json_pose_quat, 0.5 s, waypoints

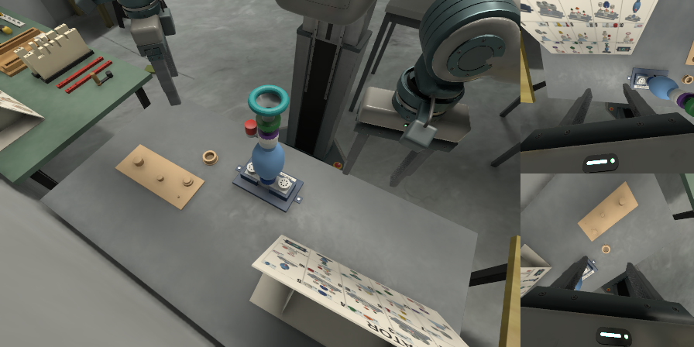R 469 -183 318, 0 1 -100, -70 -71 0, 93. L 458 299 312, 0 0 -100, 23 -97 0, 75. Base. Camera 767 260 713, -43 -29 -86, -53 85 -2
{"right": {"position": [0.469, -0.183, 0.318], "rotation": [0.003, -0.926, 0.378, 0.001], "gripper": 0.093}, "left": {"position": [0.458, 0.299, 0.312], "rotation": [0.001, -0.993, -0.118, -0.001], "gripper": 0.075}, "base": [0.000, 0.000, 0.000]}

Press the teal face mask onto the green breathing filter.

{"right": {"position": [0.460, -0.200, 0.311], "rotation": [0.000, -0.924, 0.382, -0.001]}, "left": {"position": [0.458, 0.301, 0.312]}}
